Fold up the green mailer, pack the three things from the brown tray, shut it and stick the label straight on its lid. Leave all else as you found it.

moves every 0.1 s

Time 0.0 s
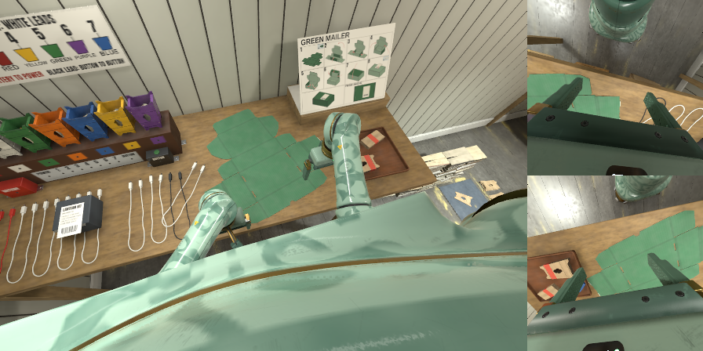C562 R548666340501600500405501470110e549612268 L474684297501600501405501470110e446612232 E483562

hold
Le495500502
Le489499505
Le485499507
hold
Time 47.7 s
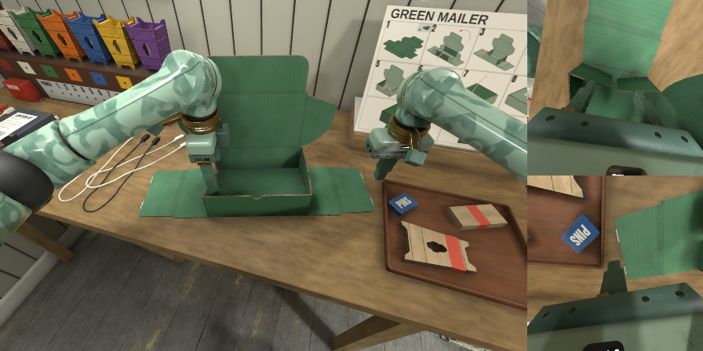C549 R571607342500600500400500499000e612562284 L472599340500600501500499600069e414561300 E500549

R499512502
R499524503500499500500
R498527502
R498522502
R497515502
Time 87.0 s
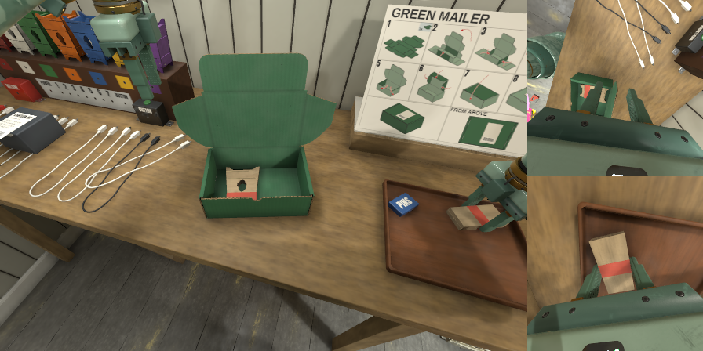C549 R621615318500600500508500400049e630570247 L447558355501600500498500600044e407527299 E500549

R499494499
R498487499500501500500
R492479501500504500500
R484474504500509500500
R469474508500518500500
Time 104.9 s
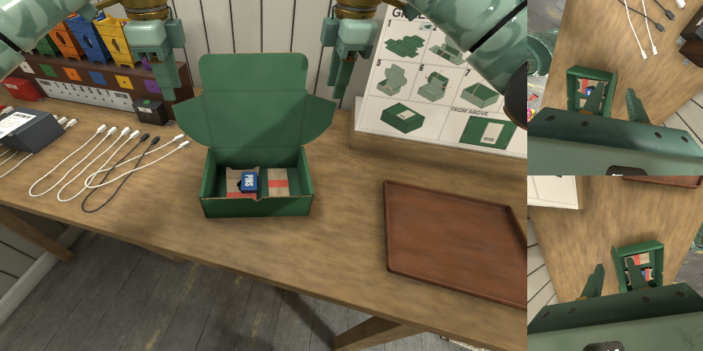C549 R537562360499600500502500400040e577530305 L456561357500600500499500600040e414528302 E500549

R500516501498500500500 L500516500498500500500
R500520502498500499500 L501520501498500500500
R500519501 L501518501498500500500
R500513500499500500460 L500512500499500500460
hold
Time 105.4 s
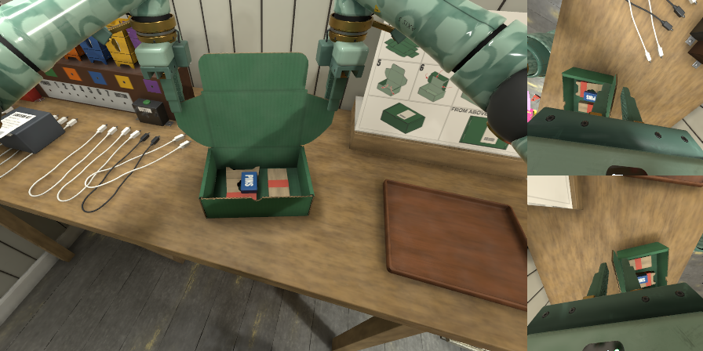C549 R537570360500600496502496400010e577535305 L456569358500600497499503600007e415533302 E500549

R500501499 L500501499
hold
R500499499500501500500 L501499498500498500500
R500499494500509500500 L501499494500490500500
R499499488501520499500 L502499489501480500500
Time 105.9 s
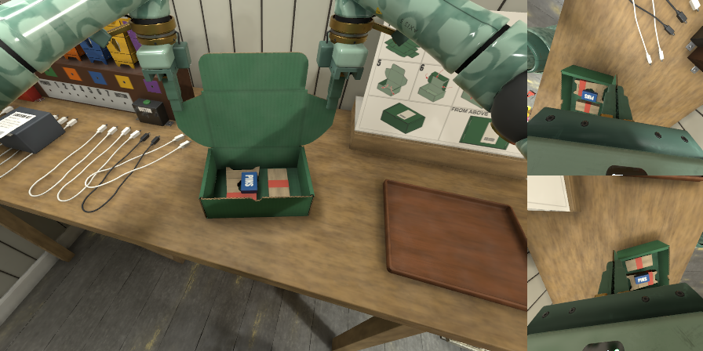C549 R537570359500600497493497400002e578535305 L456569356500600497489503599002e414533302 E500549

R496499482501534499500 L505499482502467500500
R492499477501545499500 L508499478501456500500
R487499476501551500500e514487494 L513499477501449500500
R483500477501554500500 L518499478501446500500
R480501479502554501500 L521500480503446499500
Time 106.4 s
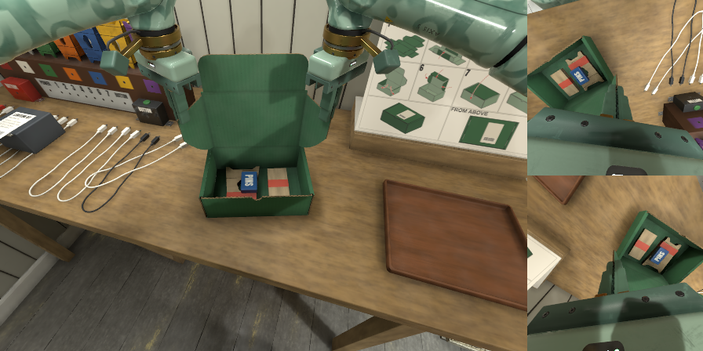C549 R531570348500600502420501440002e586529302 L462570346499600501418499557002e407525298 E500549

R478503480505552503500 L523501482506448498500
R479506481509546504500 L522504483511453496500e495490495
R483509481514538505500 L519508482515461495500e490493493
R489515479521525505500 L512514480522475495500e485498491
R495521477527513505500e520508493 L506520478528487497500e482504492
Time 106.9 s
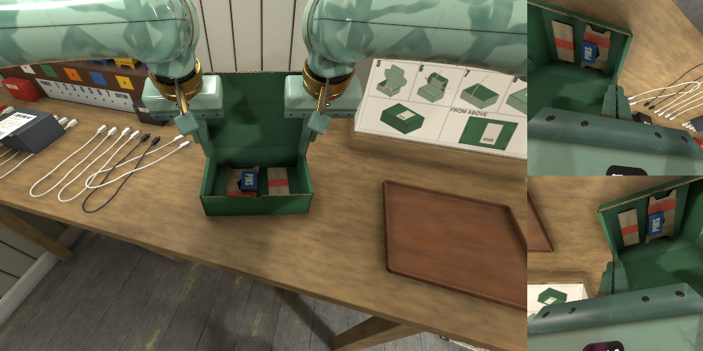C549 R523576339500595530400499503002e590522300 L471575336499595530400501493002e404520295 E500549

R500527476531504503500e517518496 L501526477532496499500
R502531479533500501500 L499530479534500501500
R503532483532499500500 L498531483533501502500
R503531487530499500500 L498529487530501502500
R502525492524499500500 L499524492524501501500
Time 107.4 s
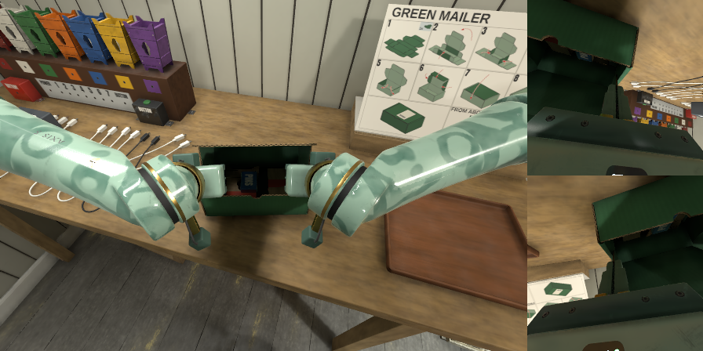C549 R523591329498563577400496500002e593534300 L471590327499564577400503496002e403529297 E500549

R502517496516499499500e494533503 L499517495516501501500e507534506
R501506499505500499500e501522499 L498506498506500501500e498523500
R501497500496501500524e506505497 L499496500497500501524e493504497
R501487503488501500500 L499486503488500500500e489485493
R501480504483500499500 L499479504482499499500e488473491
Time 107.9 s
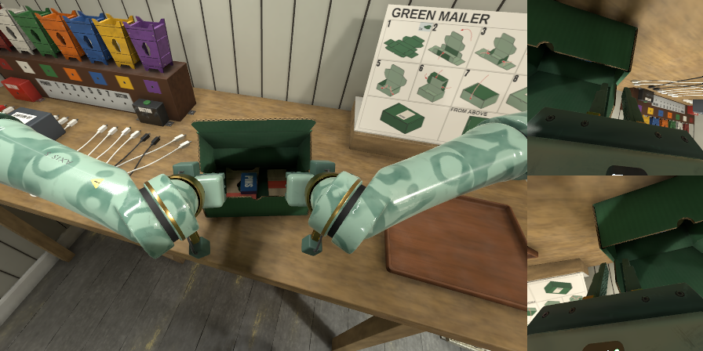C549 R523591329498565576400497500026e593540300 L470590327499565576400502497026e403536297 E500549

R500474498483500499500 L500474498483500499500e491469491
R501473491486499500504 L500473492486501500504
R507480492490496499500 L494480492490503503500
R514488496492491498500 L486488496492507507500
R520490500491482499500 L477494501490515512500
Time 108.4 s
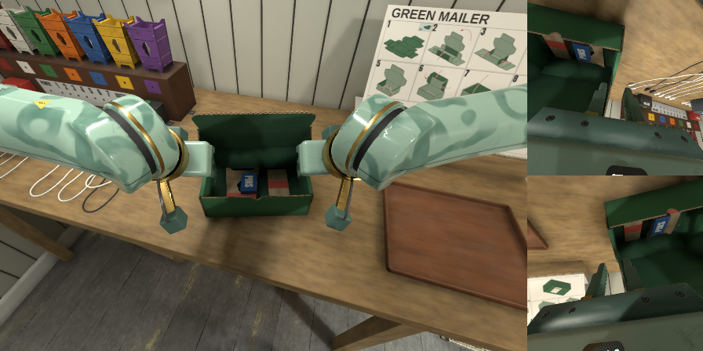C549 R527581327493580560400499490030e600529296 L466580325499580560400495504030e397524292 E500549

R523487501489473501510 L471495505487523517530
R521483502490467506500 L472497510486531519500
R516481504491463511500 L476500515486538518500
R511480507492462514500 L478503519486541517500
R508480508492464516500 L480504521486543517500
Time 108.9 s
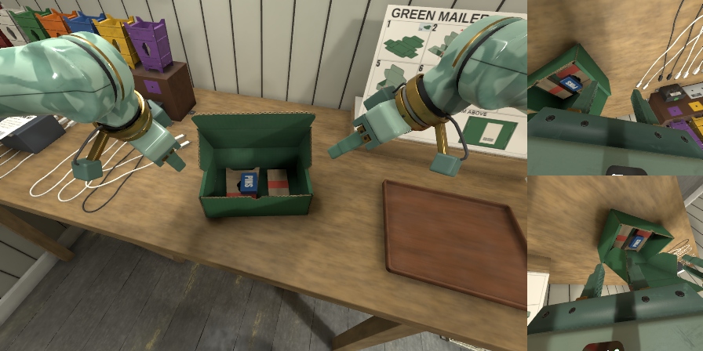C549 R536572329452583528426479436040e622537277 L453580332502592538428475565060e385528284 E500549

R505482507489473517500 L485504523488543516500
R502484505484484517500 L490504526489543514540
R498487502477497516500 L497505531490543511540
R495489500471508515500 L504505535491544509540
R495491498466515514500 L509505538492546507514
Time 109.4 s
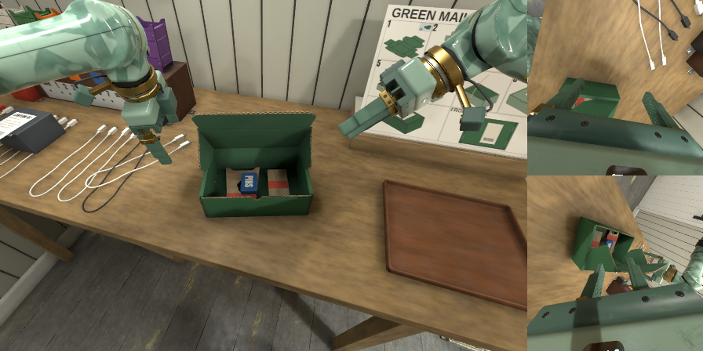C549 R536564331426567493446435446040e621540279 L451582348504599517503483599110e392533290 E500549

R495492498463518513500 L512505539492547506500
R494491498461519513500e498513502 L514506539493547506500
R494491499460519514500e499530498 L517507537494546505500
R495492499460520515500e499543494 L525509528496543503500
R496492498461520514500e500542489 L535512517498541500500
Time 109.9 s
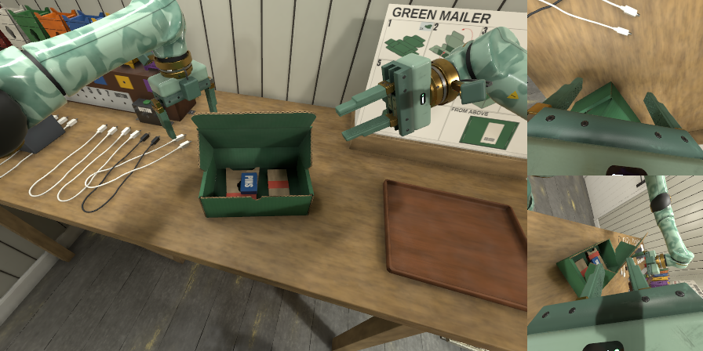C549 R533560330408536485461411523040e620551278 L461586366504600500575497566110e418539303 E500549

R495491497462519514500e502534485 L547517505501539496500
R494490498463519513500e505524483 L554520497502537493500
R495492498467517512500e506519483 L555520493502534492500
R496493499472514510500e504519484 L551518492502529492500
R497495499481510508500e501517488 L539514493502521494500
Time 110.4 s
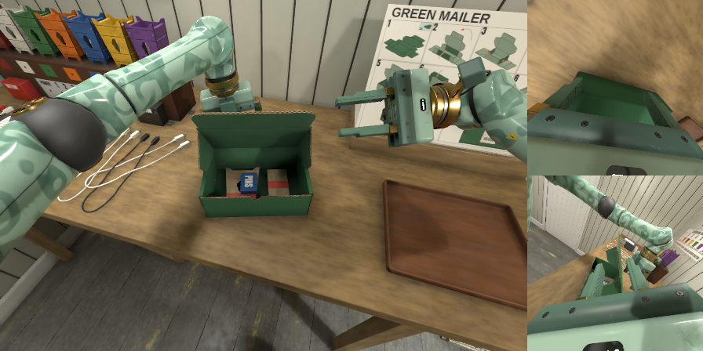C549 R530556330401512501493437577040e622564270 L487596364516599495598485511110e436547306 E500549

R497496499488506505500e500512492 L524509496501514496500
Re499507496 L512503498501507498500
R499499499
R500499499500500500500
hold
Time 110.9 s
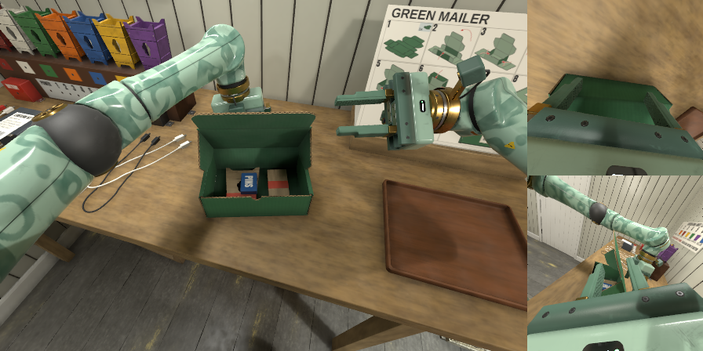C549 R530555330400509504498443582040e622568268 L492598363518598495598482502110e441549306 E500549

R498500500 L500501499
R491500501e493507506 L501505498
R483500503e488512510 L501510496
R478501502 L502512495500501500500
R478501501 L502511495
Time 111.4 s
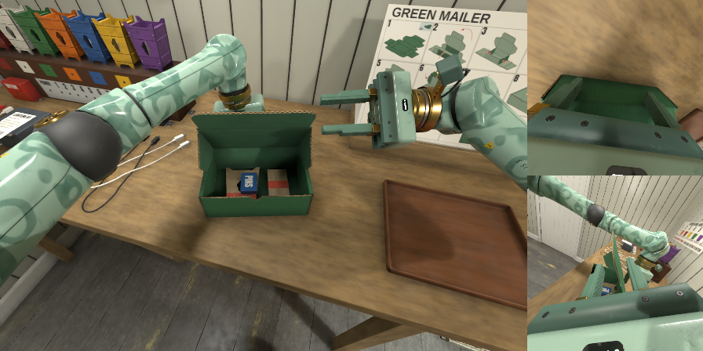C549 R523556330400509503498443582040e618571272 L493602362518598495598482501110e440551306 E500549

R483501500 L501507497
R489500499500500500460
hold
R499500499 L500499499
R500500499
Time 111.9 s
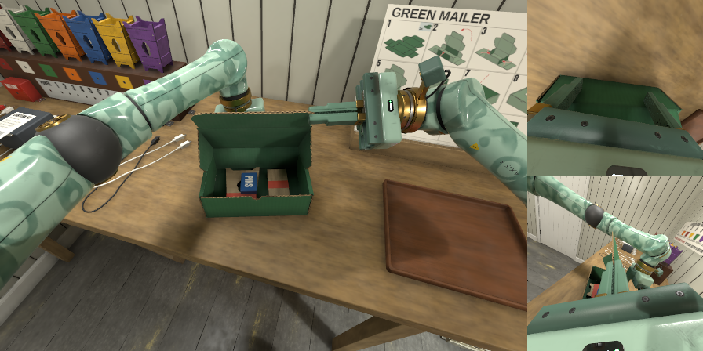C549 R519556331400509503498443582002e616572274 L493604361518598495598482501110e440552306 E500549

R500500499501500500500
R500502497507500500500
R500505494516500501500
R500511489530500501500
R500517485543500501500
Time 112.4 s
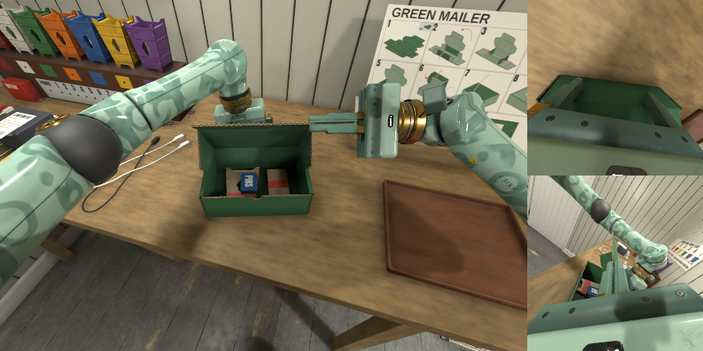C549 R519559327400506506499421561002e615576271 L493604361518598495598482501110e440552306 E500549

R500523486552500502500
R500526489557500502500
R500528494559500502500
R500529500558501501500
R499526505555501501500
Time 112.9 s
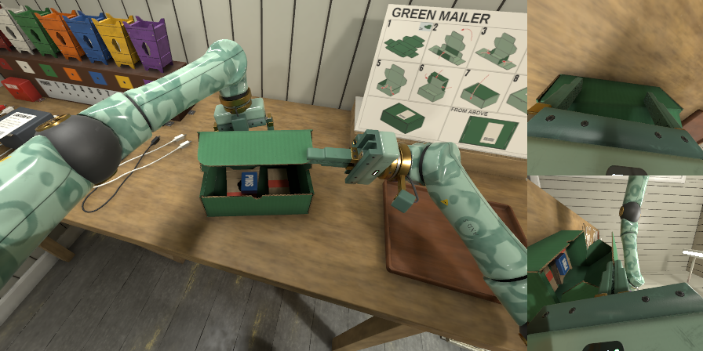C549 R519574324400496506502406465002e604597259 L493604361518598495598482502110e440552306 E500549

R499521509549501501500
R499514510538501501500
R499508508526501501500
R502501500501500500500
hold
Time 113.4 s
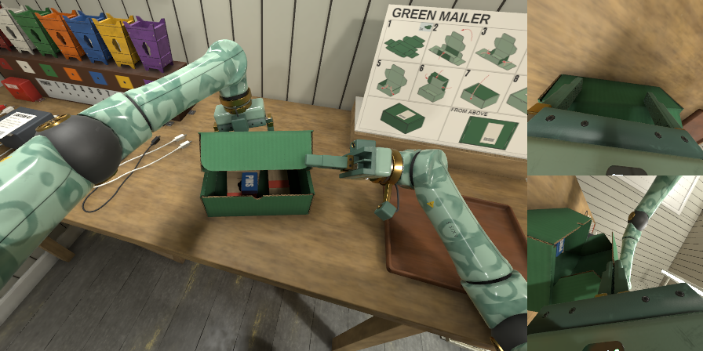C549 R520577326400494505502420440002e597602258 L493604361518598495598482501110e440552306 E500549

hold
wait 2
Re504497501
Re509494502
Re512491502
hold
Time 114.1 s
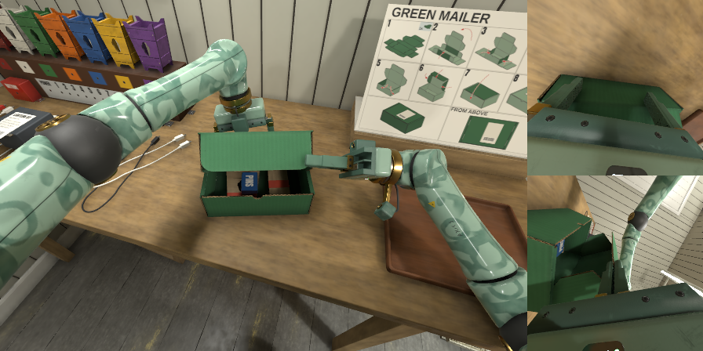C549 R519577326400493505503420440002e600600258 L493604361518598495598482501110e440552306 E500549

hold
hold
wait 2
R500499499500500500500e506496501
Re516486504
Re524478506
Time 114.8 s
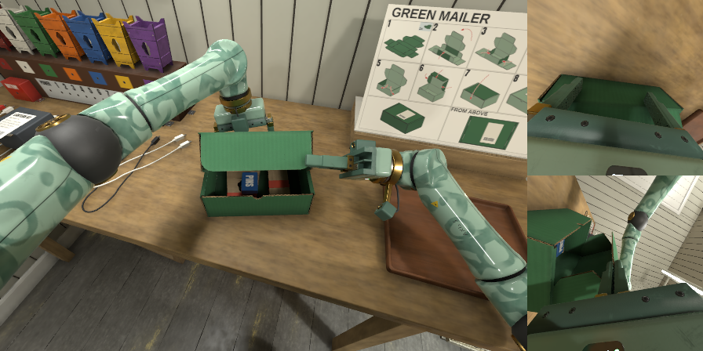C549 R519577326400493505503419441002e604597259 L493604361518598495598482501110e440552306 E500549

Re525474508
R500500499e523474509
Re520474509
Re516476509
R501500500
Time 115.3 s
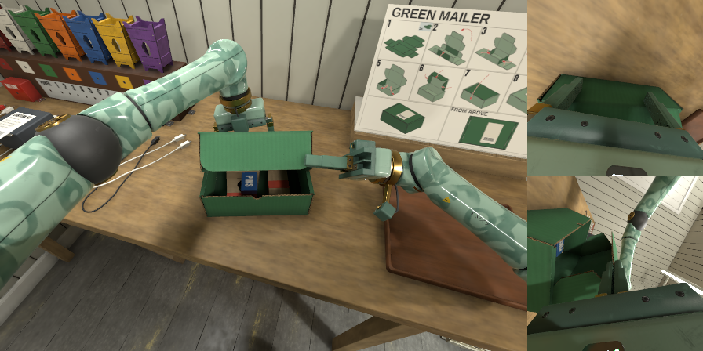C549 R519577326400493505503420441002e615584263 L493604361518598495598482501110e440552306 E500549

hold
hold
R500497498492500499500e502498499 L500499500500499500500
R500492496483500499500e503498497 L501500500
R500488494474500499500e504497496 L501500500
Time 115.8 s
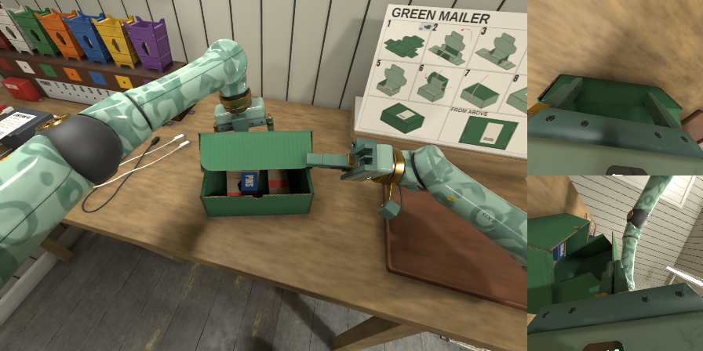C549 R520576325400495506502413451002e616583263 L493604362518598495598482502110e440552306 E500549

R500485494469500499524e504497497 L500500500
R500485495470500499500e504496499
R501487497474500499500e503497500
R508491498482500500500e503498497
R516493498490499500534e505499492
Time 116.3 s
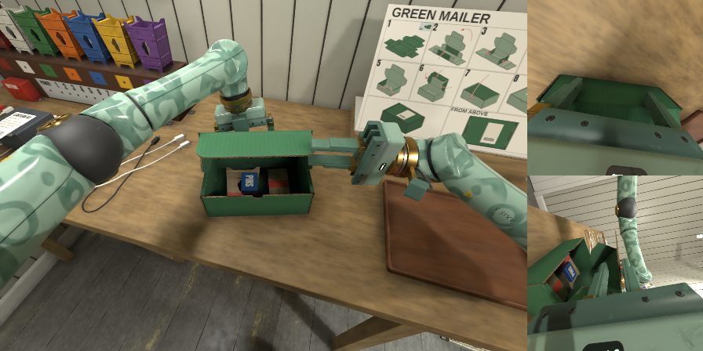C549 R521569323400500507500400497026e618581262 L493604362518598495598482502110e440552306 E500549

R518493499495499499500e504500493
R515492500499498496524e502498499
R511490502506495490500
R508488503515492483500
R502490503523489475500
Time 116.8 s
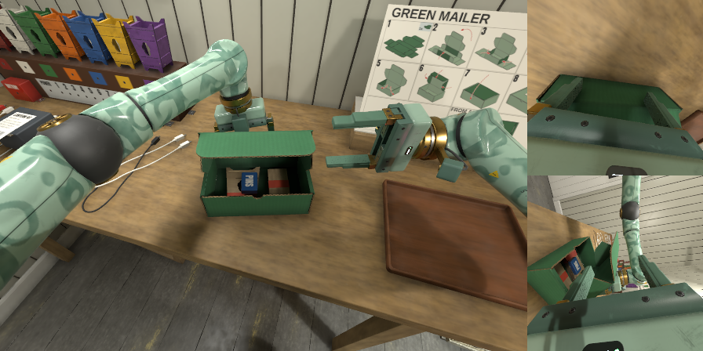C549 R528565324401514501486401491080e620576264 L493604362518598495598482502110e440552306 E500549

R496492503529486469500
R494493503533485466500
R494493503534484466500
R494493503533484466500
R494493504532484466500
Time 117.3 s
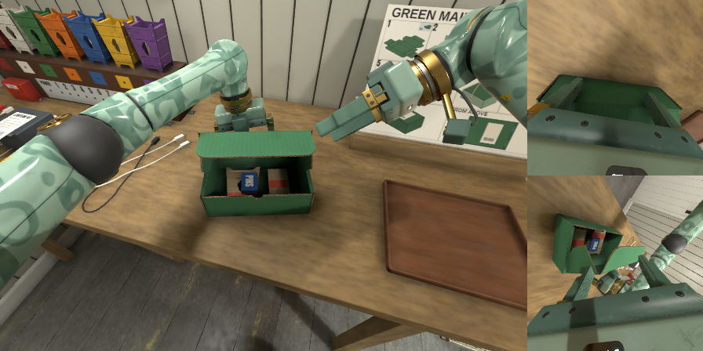C549 R526561326426568501448445434080e614558283 L493604362518598495598483502110e440552306 E500549

R492494505531484467500
R490495505529483468500
R484496507525480468500
R477497510521477467500
R473499512518476467500
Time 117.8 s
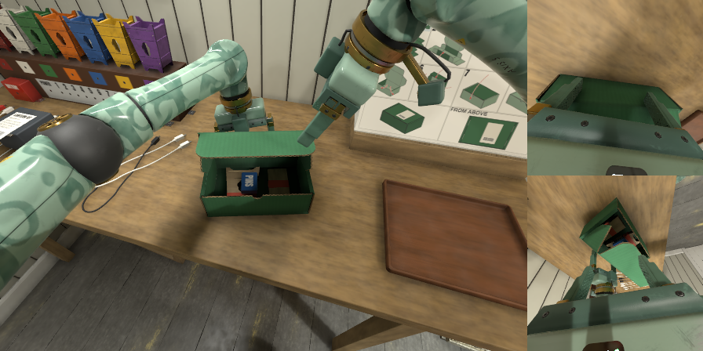C549 R519559330472593524466514407080e597539298 L493604362518598495598483502110e440552306 E500549

R473500511516477469500e448474520
R479500508512482476500e458483513
R486500505507488484500e472489507
R494501502503494492500e486496503
R498500500
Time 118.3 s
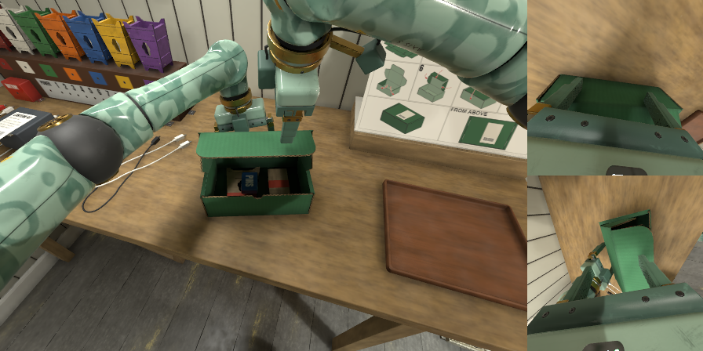C549 R510559335499593537503537407080e578530305 L493604362518598495598482502110e441552306 E500549

hold
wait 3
R499500499
hold
hold
hold
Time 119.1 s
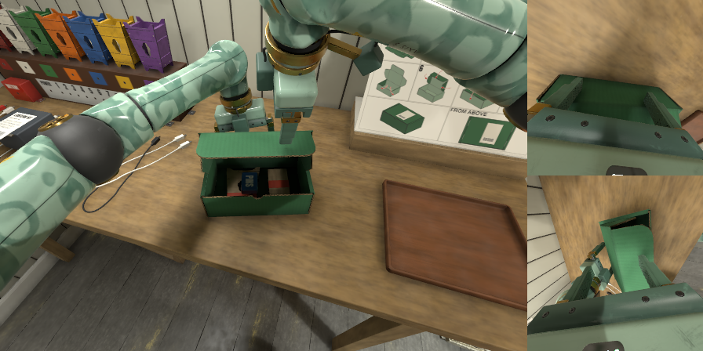C549 R509559334499593537503537407080e578530305 L493604362518598495598482502110e441552306 E500549

R501512493 L500499500500499500500
R501524488
R501530490
R501530495
R500530500e502527500
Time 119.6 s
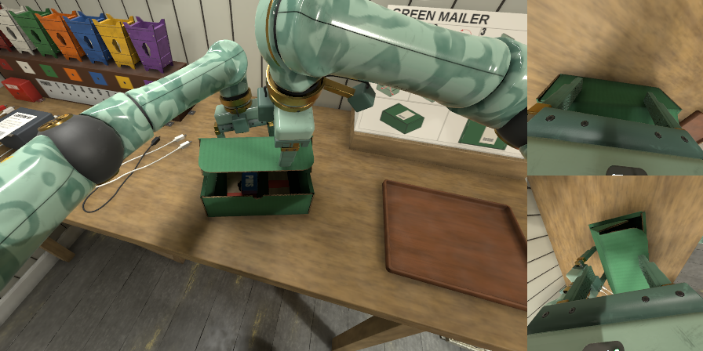C549 R509571331499593537503537407080e580537305 L493604362518598495598482503110e441552306 E500549

R500527504e499527500
R500524508e497524500
R500522510498500500500e497521499
R500521510490500500500e494517499
R500521510484500499500
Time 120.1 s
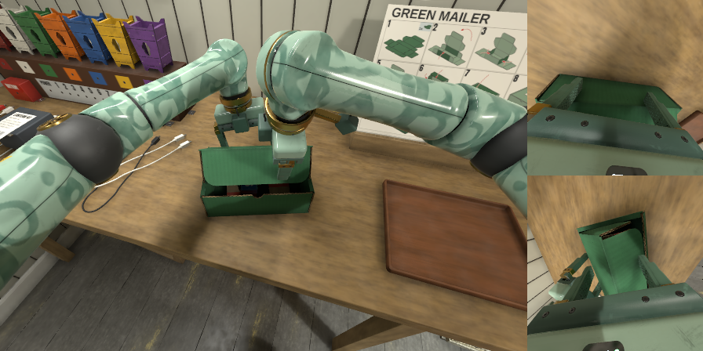C549 R509583335499595531503531405080e578549305 L493604362518598495598482503110e440552306 E500549

R500520506487500499500
R500517502494500500500
R500514499501500500500
R500512498505500500500
R500511496507500500500
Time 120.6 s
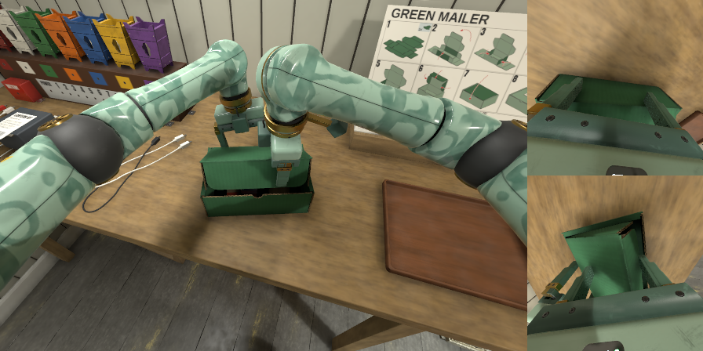C549 R509591336500598522504522402080e577554304 L493604362518598495598482503110e440552306 E500549

R500511494507500501503
R500510491500500501500
R500510488491500500511
R500510487486500499500
R500511490486500499506
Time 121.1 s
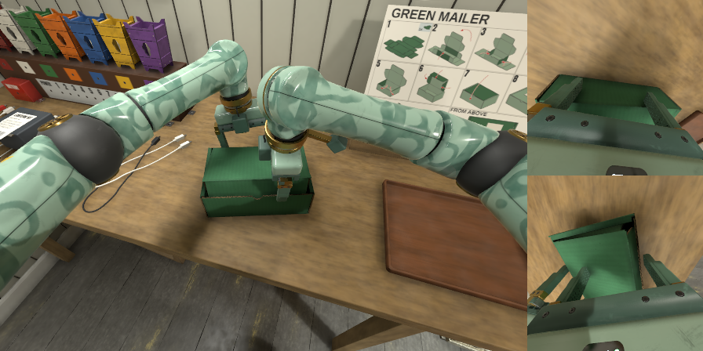C549 R509596332500598518503518402096e578556303 L493604362518598495598482503110e441552306 E500549

R500512492489500500500
R500513495493500500500
R500509497496500500500
R500505498
hold
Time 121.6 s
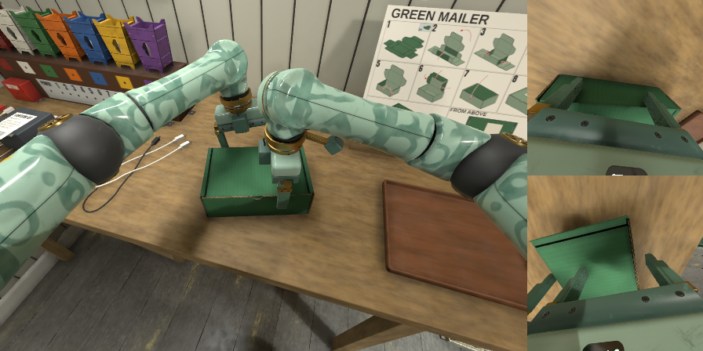C549 R509600330500600509504509400102e577558303 L493604362518598495598482503110e441552306 E500549

hold
hold
R500501498 L498495502500499501500
R500497497 L496488504500498502500
R501490497e499494502 L490477505501494504500
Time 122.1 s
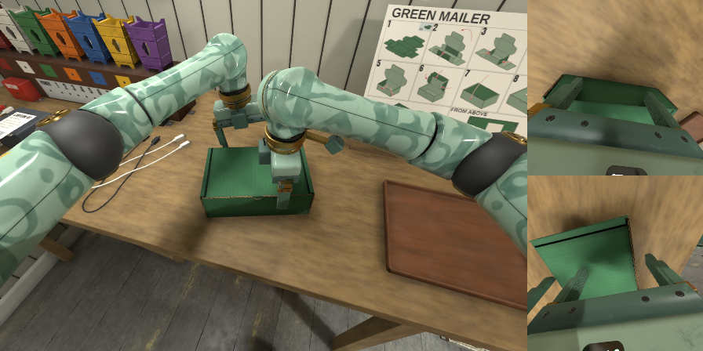C549 R509599329500600508504508400102e577557303 L492601363516599495599484505110e441551306 E500549

R502481498498500500500e500488503 L483468505501489507500
R505474501498501500500e502481503 L474462501501481510500
R508471503497501500500e504477503 L468461496501474511460
R512470506496501500500e506476502 L465465490500467508460
R514470508496501501497e507477501 L465471485499462505460
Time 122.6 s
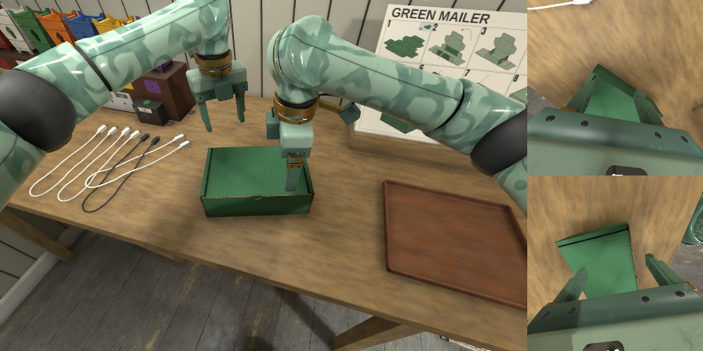C549 R514585332499600503502503400100e579548305 L477582361501600501588498548067e431539306 E500549

R515469510497501502500e510480499 L466476482500459502476
R514469511498501505500 L468479479502458500500
R514470514498501507500 L472481476504457498500
R514470516499501509500 L476481474507458496500
R513473515500500509500 L481483475509461496500
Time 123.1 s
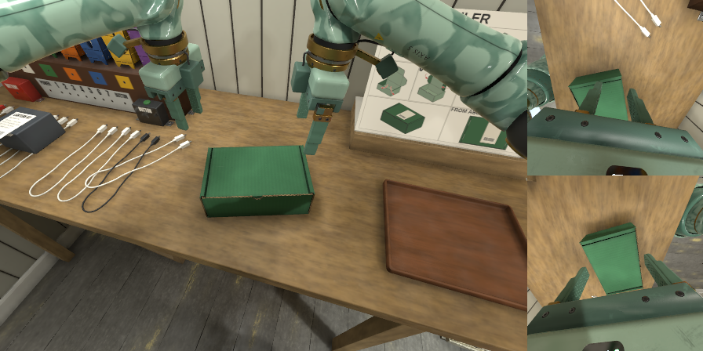C549 R521569339487599500500500400099e585540303 L462571350501599511530489595046e408527299 E500549

R511476513500500508500 L485485477509466496500
R508483509500500506500 L490489483507475497500
R506489506500500504500 L494493489504484498500
R503494503 L498496494502492499500
hold
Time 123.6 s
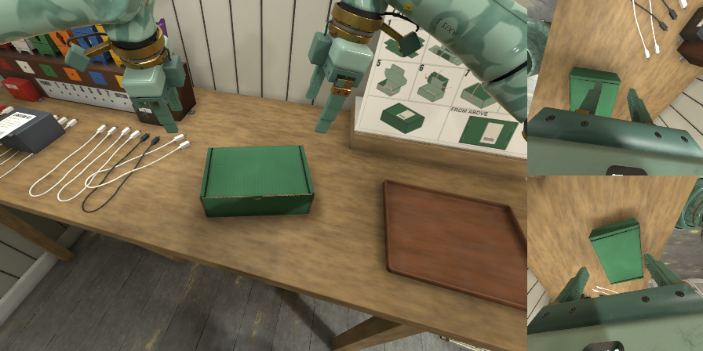C549 R524563343479598499501499400099e588537302 L458567344500598521497479598046e398521292 E500549

hold
hold
L500500500 B501503499
B503512497
B505526494
B508539492
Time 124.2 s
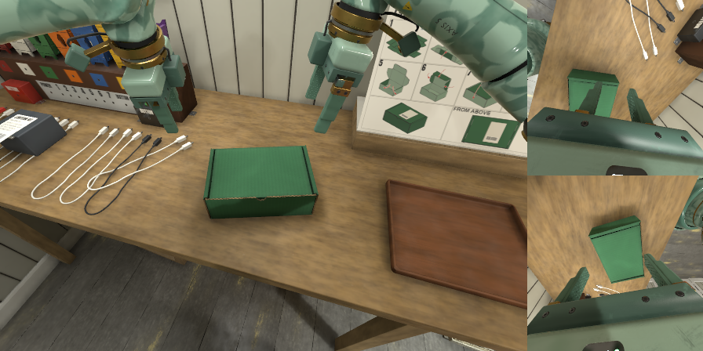C549 R524563343479598499501500400099e586537302 L458567344499598521497479598046e397521292 E500549

L496500500500500500500 B511549490
B513556488
B513560486
B514561486
B513559487
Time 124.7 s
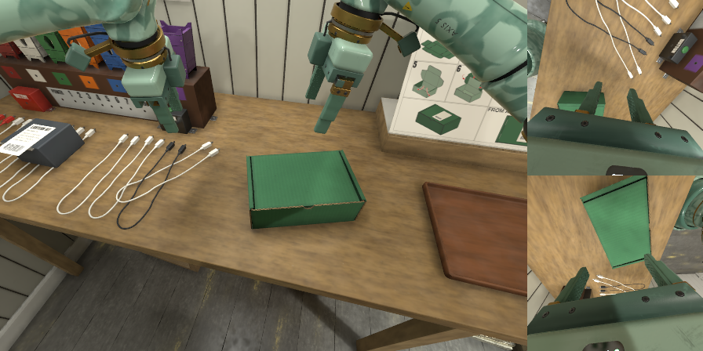C549 R524563343480598499501500400099e588537302 L458567344499598521497479598046e398521292 E500549

B512553488
R501500499 B510544490
B507533493
B504519496
hold
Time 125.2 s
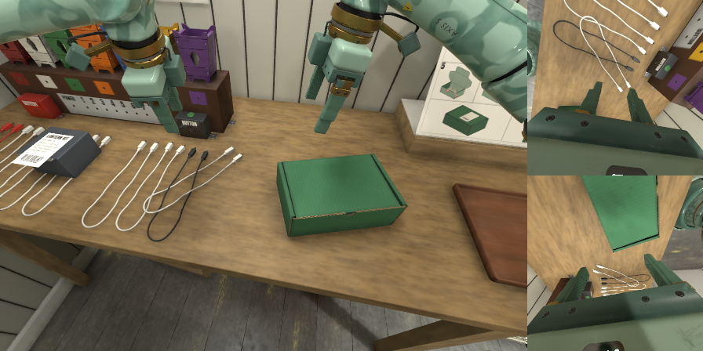C549 R525563343480598499501499400099e589537302 L458567344500598520497480598046e399521292 E500549

hold
hold
hold
hold
hold
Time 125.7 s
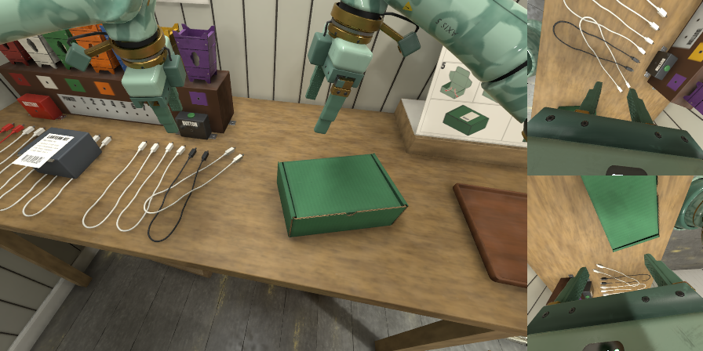C549 R524563343480598499501500400099e588537302 L458567344499598521497479598046e398521292 E500549

hold
Le501505502
Le501518505
Le502527507
Le503531507
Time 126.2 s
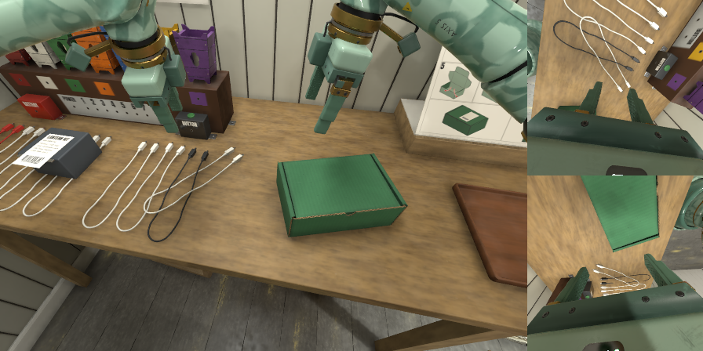C549 R524563343480598499501500400099e588537302 L458567344499598521498479598046e398528294 E500549

Le505530507
Le508529507
L500501499e509528506
Le510527505
L499501498e508523503
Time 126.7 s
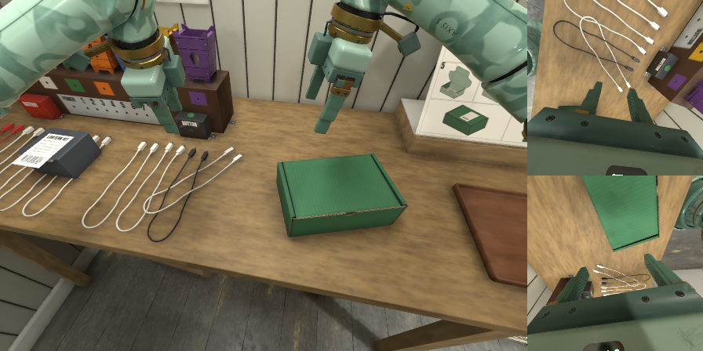C549 R524563343480598499501500400099e588537302 L458567344500598521497479598046e402543297 E500549

L494502494504499500500
L486504489508498500500
L473506483513498499500
L461508480517499497500
L449509483518503495500e455544448
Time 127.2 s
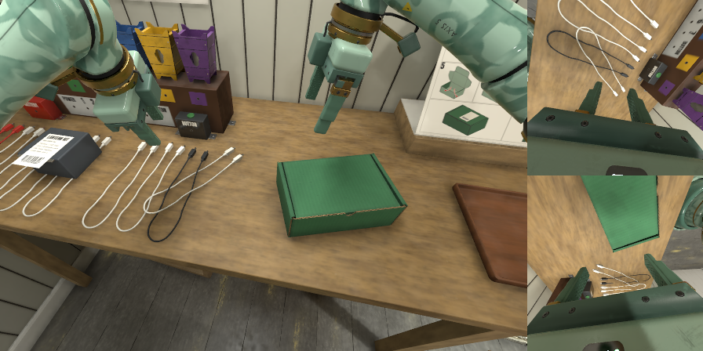C549 R524563343480598499501499400099e588537302 L447570338502592538494462592046e390554287 E500549

L442508488517506494500e460549437
L438507494516509494500e468544432
L437504498515511495500e478539432
L436504501515512495500e492539439
L434504502516511495500e504538449
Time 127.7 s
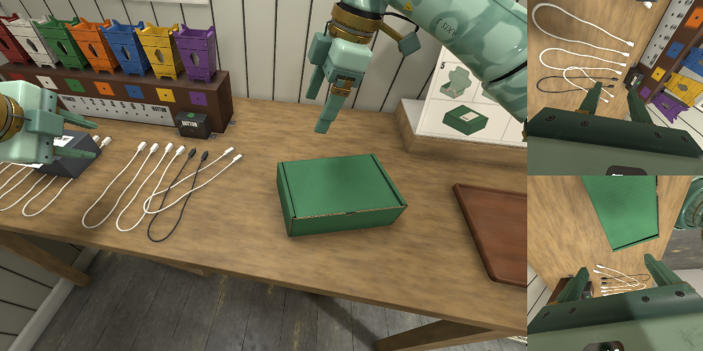C549 R524563343480598499501500400099e588537302 L415573335520576561502437578046e376577254 E500549

L432505501516511495500e513537463
L432505500516511495500e517531480
L433505500515511494500e516522494
L434506501515511494500e510510505
L436509501514510494500e504500511
